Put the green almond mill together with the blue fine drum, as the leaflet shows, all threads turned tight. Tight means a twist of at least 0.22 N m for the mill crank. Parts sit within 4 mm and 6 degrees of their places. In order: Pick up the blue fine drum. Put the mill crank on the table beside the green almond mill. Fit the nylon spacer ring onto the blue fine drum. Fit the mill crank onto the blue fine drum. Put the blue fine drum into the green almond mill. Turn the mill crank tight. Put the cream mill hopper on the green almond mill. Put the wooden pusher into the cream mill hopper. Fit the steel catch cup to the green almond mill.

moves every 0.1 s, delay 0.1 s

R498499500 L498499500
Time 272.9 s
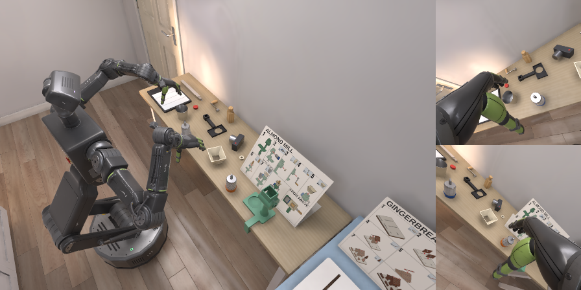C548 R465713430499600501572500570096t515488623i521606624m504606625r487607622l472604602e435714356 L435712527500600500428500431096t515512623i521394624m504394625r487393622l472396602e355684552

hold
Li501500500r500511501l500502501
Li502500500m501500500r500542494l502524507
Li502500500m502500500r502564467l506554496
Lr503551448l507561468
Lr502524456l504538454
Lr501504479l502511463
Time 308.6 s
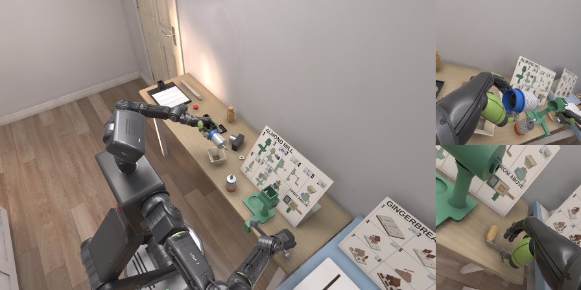C548 R566777356509599506583489555030t515524624i523569626m506569625r490540566l479539560e496703286 L491734479555538425419500441045t515485624i524424625m506426625r490457556l478458551e372724516

R499496500
hold
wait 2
Rt500499500i500502500
Rt500492502i499511502m499492496
Rt500479502i496523502m499481479 Lt505466491
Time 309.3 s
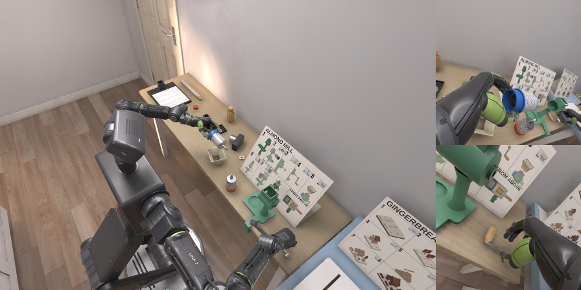C548 R566776356509599506583489555033t515522625i523573626m506567624r490540566l479539560e496703286 L491734479555538425419500441045t515485624i524424625m506426625r490457556l478458551e372724516

Rt501471500i495527500m500475460
Rt500472497i493524496m500484458
Rm501494476
Rt500492498m501499491
Rm500500495
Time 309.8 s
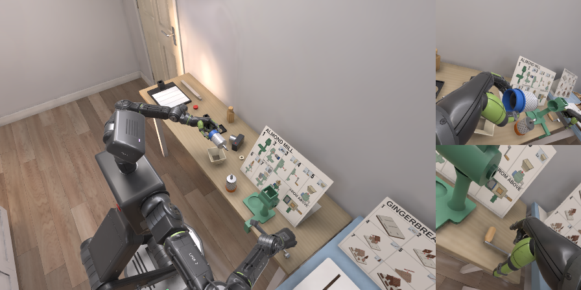C548 R566776356509599506583490555071t515488623i515605624m506543579r490540566l479539560e496703286 L491734479555538425419500441045t516485624i524424625m506426625r490457556l478458551e372724516

hold
R500495502500500501500t500511501i500488501
R502490505501500502500m500500499 L498497500
R506480510502499505500t500514501i500486501 L497495501
R511468517502498508500t500512500i500488500 L496493501
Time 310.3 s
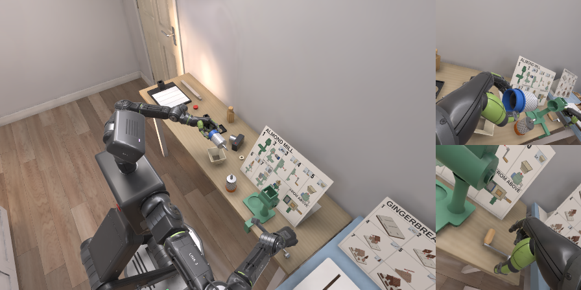C548 R567772359505600507583492555053t515499624i515592625m506543574r490540566l479539560e497704286 L491733479555538425419500441045t516485624i524424625m506426625r490457556l478458551e371724516

R513460523503498510500t500513500i500487500 L496493501
R512457526504498512500t500513500i500489500 L496492502
R511456528504497512500t500505500i500496500e528528528 L495490502
R509457531505496513500t501515498i501487498m500500498r500500498l500500498e532522536 L494489501
R506458533505496513500t500502500i500499500m501500500r499500500l500499500e533515542 L494488501
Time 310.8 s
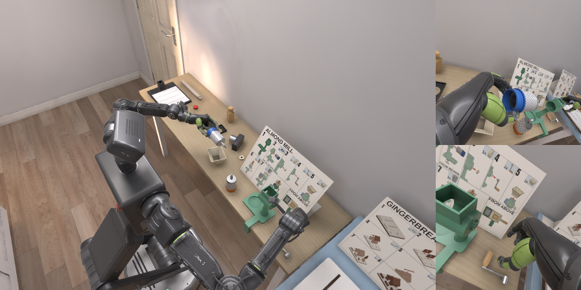C548 R573750373482597515580505560029t515516624i516576625m506543574r490540566l479539559e510718299 L489729479555538425419500441045t516485624i524424625m506426625r490457556l478458551e369722516

R504458537505496514500t500502500i500496500 L493488501
R500460541505496513500t499496501i499505501m500500501r500500501l500500501 L492487502
R495462545506496513500t500498500 L492486502
R490465547506495513500 L492483502
R486470549506495512500 L491483501
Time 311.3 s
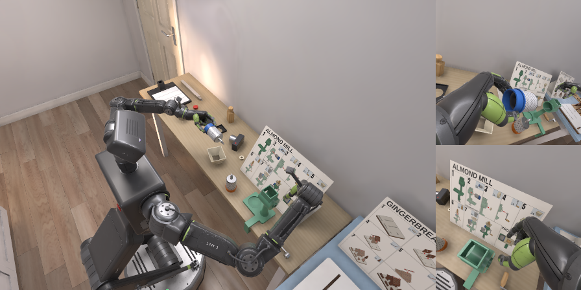C548 R571729396457587522571518568029t515517624i515577626m506543574r490540566l478539560e525718325 L486722480555538425419500441045t516485624i524424625m506426625r490457556l478458551e366719516

R481475550505495510500 L491483501
R477479551505495508500 L491482501t502466491
R474483550505496506500 L491482502
R471487550504497504500e503498528 L491482502
R468491551503497502500e502498527 L491481501
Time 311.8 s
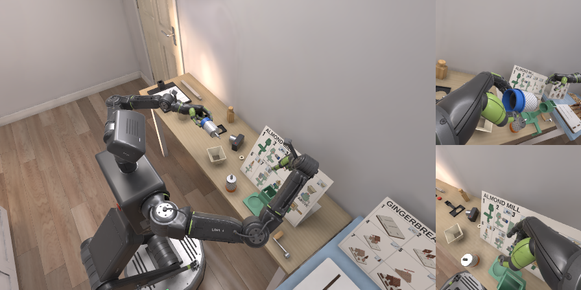C548 R559718423442578525562521576029t515516624i515577626m506543574r490540566l478539560e529716345 L481713481555538425419500441045t515485624i524424625m506426625r490457556l478458551e362715515

R466495550502497500500 L491482501
R465498549501498497500 L491482502
R464501549500498494500 L491481502
R465506548498499492500 L491481501
R466511548496500489500 L491481501
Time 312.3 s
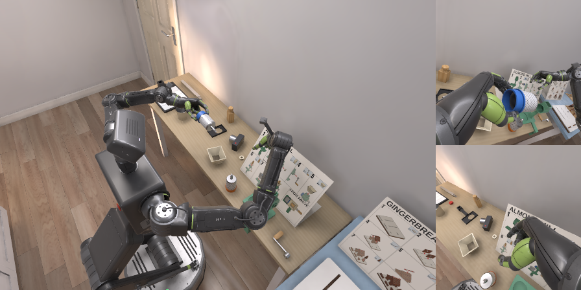C548 R540719451447582522560518578029t515516624i515577626m506543574r490540566l478539560e529716361 L477704482555538425419500441045t515485624i524424625m506426625r490457556l478458551e359712514

R469517546493501486500 L491481501
R471524544491501483500 L491480501
R476529540490502481500e489492538 L491480501
R482535537489503480500e486494538 L491481500
R488540533488503479500e482498541 L491481500
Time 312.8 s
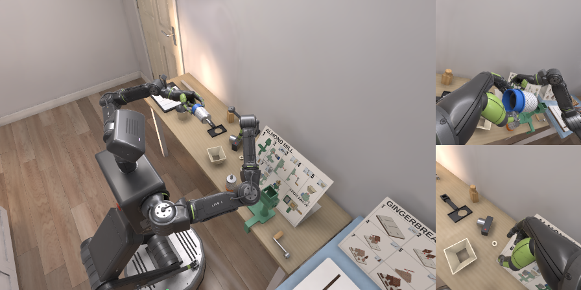C548 R527734475475597507566512574029t515516624i515577626m506543574r490540566l478539560e523713382 L472694484555538425419500441045t515485624i524424625m506426625r490457556l478458551e357710513

R492545529486504478500e478500542 L492482500
R496547525487504479500e476503540 L493484500
R500548521487504480500e472507540 L493485500
R503545517488504482500e471506535 L494485499
R504539513490504485500e471506530 L495486499
